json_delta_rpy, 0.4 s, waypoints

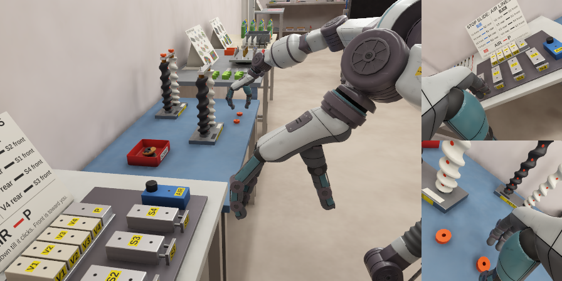R 523 -985 60, 0 0 -100, 99 -12 0, 52, tips 22 21 154, 33 94 155, 9 94 154. L 542 346 329, 0 0 -100, -100 0 0, 119, tips 22 14 152, 30 -130 154, 6 -130 154. Base. Camera 649 850 664, 2 -92 -40, -100 0 -4

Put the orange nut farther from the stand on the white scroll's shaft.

{"right": {"position": {"x": -0.3, "y": -0.4, "z": -36.1}, "rotation": {"roll": -0.1, "pitch": 0.1, "yaw": 0.0}, "thumb": {"thumb_x": 0.0, "thumb_y": 0.4, "thumb_z": 0.0}, "index": {"index_x": 0.0, "index_y": -0.3, "index_z": 0.0}}, "left": {"position": {"x": 0.1, "y": 0.0, "z": -0.1}}, "base": {"forward": 0.1, "left": 0.0, "turn_left": 0.0}}
